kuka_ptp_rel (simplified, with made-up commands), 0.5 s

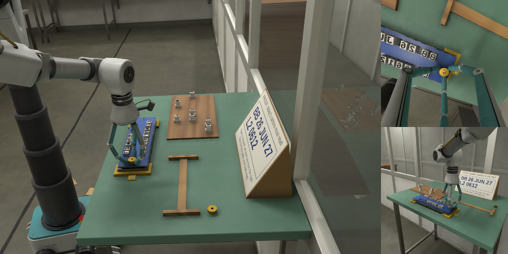R joints 46 80 -82 128 61 -67 163, 360 -380 44, 0 0 -100, -34 -94 0, 24, tips 0 -19 199, 16 9 199, -17 9 200. Torso joints 524. Base. Camera 382 -1311 680, 16 85 -50, 98 -21 -5

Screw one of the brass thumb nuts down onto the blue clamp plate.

PTP_REL {A1 0.42, A2 -0.04, A3 -0.40, A4 -0.05, A5 -0.08, A6 -0.03, A7 -23.96}
GRIP(30.3)
SET_thumb({thumb_x 0.0, thumb_y -1.8, thumb_z 0.0})
SET_index({index_x 3.0, index_y 1.7, index_z 0.1})
SET_middle({middle_x -2.5, middle_y 1.1, middle_z 0.1})
